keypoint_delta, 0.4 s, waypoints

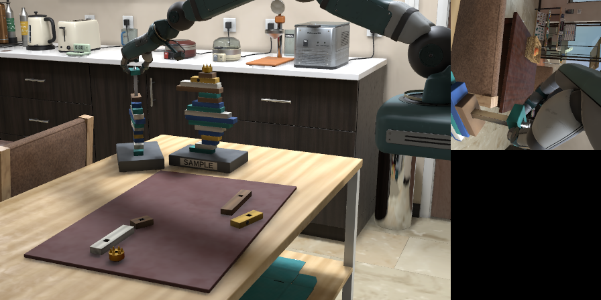R -263 246 1720, -18 72 67, -97 -2 -24, 12, tips 14 28 124, 15 65 125, 7 44 63. Base. Camera 526, 0 27 96, 100 1 0

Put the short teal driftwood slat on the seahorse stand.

R499506500490499497513500502t503520494i503482494m500500500 B500500500
